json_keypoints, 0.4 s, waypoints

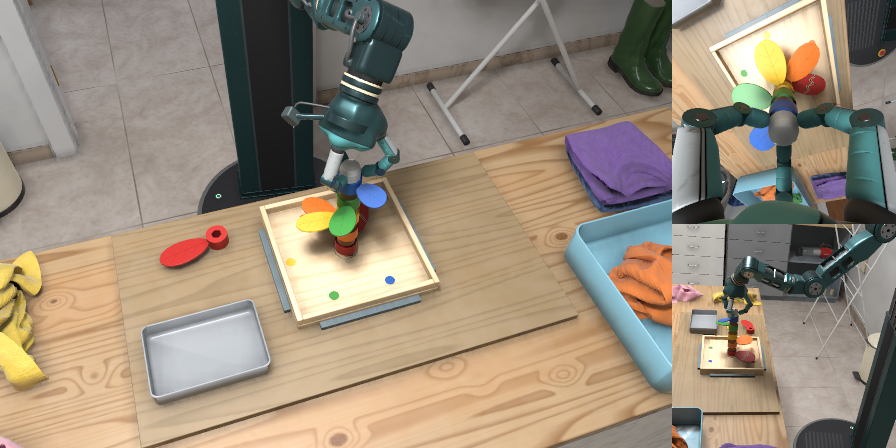R 615 69 230, 0 1 -100, -73 68 1, 34, tips 0 -26 136, 22 12 136, -21 12 136. Camera 1278 -95 966, -61 13 -78, 18 98 3
{"arm": {"points": [615.2, 67.8, 349.8, 634.7, 50.3, 229.7, 595.4, 86.8, 230.0], "thumb": [0.0, -26.1, 135.8], "index": [21.6, 12.4, 136.1], "middle": [-21.1, 12.2, 135.7]}}

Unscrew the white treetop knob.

{"arm": {"points": [616.0, 67.8, 350.3, 615.1, 41.0, 230.2, 616.8, 95.5, 230.4], "thumb": [0.0, -26.4, 135.6], "index": [21.7, 12.4, 135.9], "middle": [-21.4, 12.2, 135.5]}}
